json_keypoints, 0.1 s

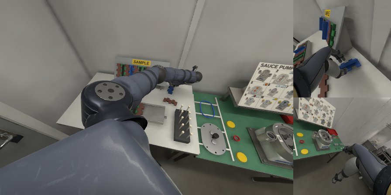R 477 -377 303, 26 0 -97, 97 -1 26, 96, tips 15 -12 123, 21 106 124, 4 106 125, -13 107 122, -28 104 102. L 600 475 76, 15 22 -96, 61 -78 -9, 26, tips 15 -26 124, 24 -67 125, 6 -68 125, -10 -40 66, -22 -40 59. Base. Head 60 52. Camera 87 65 680, 31 53 -79, 87 -50 0
{"right": {"points": [446.3, -376.6, 418.5, 421.5, -376.2, 287.5, 533.5, -376.9, 317.6], "thumb": [14.9, -12.1, 123.1], "index": [21.1, 105.7, 124.2], "middle": [4.0, 106.3, 125.3], "ring": [-12.5, 106.7, 121.6], "little": [-28.1, 104.4, 102.2]}, "left": {"points": [581.6, 448.2, 191.8, 613.9, 457.0, 74.3, 585.7, 493.1, 78.3], "thumb": [14.8, -26.2, 124.4], "index": [23.8, -66.9, 125.5], "middle": [6.1, -67.6, 125.4], "ring": [-9.9, -40.1, 66.0], "little": [-21.6, -39.5, 59.4]}, "base": [0.0, 0.0, 0.000], "head": [1.048, 0.908]}

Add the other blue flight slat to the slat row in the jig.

{"right": {"points": [446.5, -376.8, 418.3, 421.6, -376.3, 287.4, 533.6, -377.1, 317.4], "thumb": [14.9, -12.0, 123.1], "index": [21.1, 105.6, 124.3], "ring": [-12.6, 106.7, 121.6]}, "left": {"points": [582.0, 450.7, 191.5, 614.4, 459.8, 74.1, 586.4, 495.7, 78.1], "thumb": [14.8, -27.1, 124.0], "index": [23.7, -66.0, 125.0], "middle": [6.1, -67.2, 125.0], "ring": [-10.0, -40.4, 65.8], "little": [-21.0, -39.7, 58.9]}, "base": [0.0, 0.0, -0.001]}
